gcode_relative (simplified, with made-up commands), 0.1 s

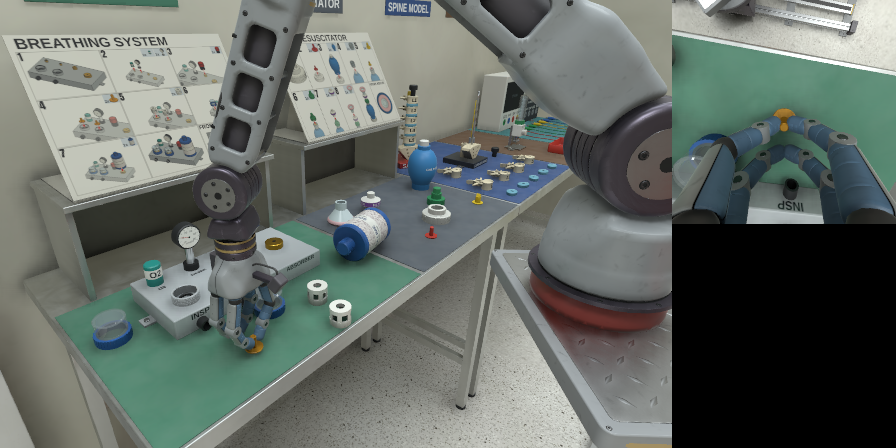R 725 -46 27, 0 0 -100, 49 87 0, 5, tips 18 -10 146, 18 11 146, -18 6 145, -18 -5 146. Base. Camera 557 488 472, 4 -91 -42, -100 -4 0

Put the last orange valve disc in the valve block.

G91 G1 X0.6 Y-0.5 Z2.2 A0.0 B0.0 C0.0 S0.0
